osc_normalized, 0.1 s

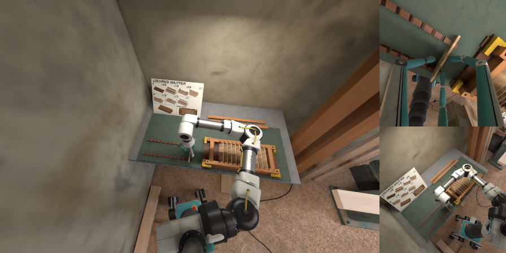R 453 -94 66, -3 -8 -100, -35 -93 9, 46, tips 0 -29 199, 26 15 200, -26 15 199. Base. Camera 118 -21 999, 49 -11 -86, -21 -98 0

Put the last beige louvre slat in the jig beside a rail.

[0.000, 0.000, -0.023, 0.000, 0.000, 0.000, 0.47, 0.000, 0.000, 0.000, 0.000, 0.000, 0.000, 0.000, 0.000, 0.000, 0.000, 0.000, 0.000]
